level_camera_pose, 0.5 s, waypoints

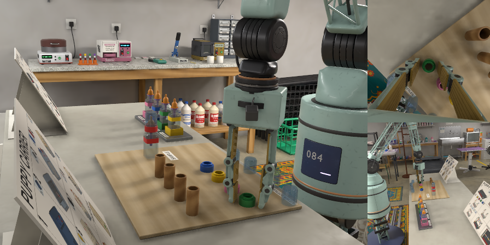R 155 381 815, 0 100 0, -92 0 38, 53. Base. Camera 418, 1 26 96, 100 -3 0
R539595454500600500408500538053 B500500500

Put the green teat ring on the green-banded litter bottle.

R539595454500600500408500538034
